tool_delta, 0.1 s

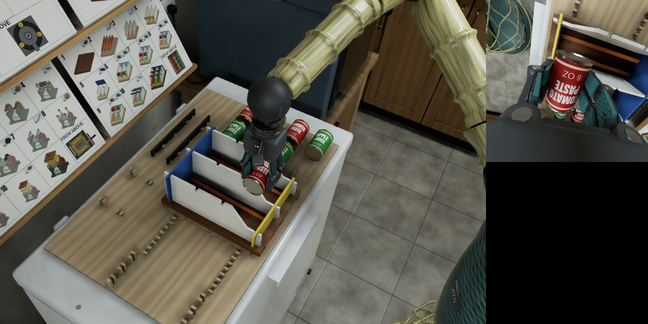R 76 847 710, 0 100 1, -86 0 51, 53. Camera 1884, 3 75 66, 100 -4 0

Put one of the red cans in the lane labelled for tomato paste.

R531506502500501500490
